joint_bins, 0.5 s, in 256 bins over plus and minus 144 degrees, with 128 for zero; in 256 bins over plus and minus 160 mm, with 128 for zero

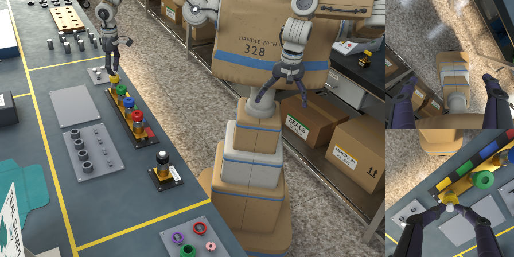R joints 32 139 -67 123 -48 22 96, 83 -591 121, 0 0 -100, 100 -7 0, 14, tips 0 -15 146, 0 16 147. L joints 121 -2 -89 105 -81 29 -71, 282 32 193, 0 0 -100, 0 -100 0, 126, tips 0 75 146, 0 -74 147. Torso joints 500. Base. Camera 1257 -131 828, -77 -9 -63, -15 99 4

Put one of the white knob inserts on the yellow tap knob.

128 127 127 128 128 126 128 1 128 128 128 128 128 128 128 128 128 128 128 128 128 255 128 128 128 128 128 128 128 128 128 128
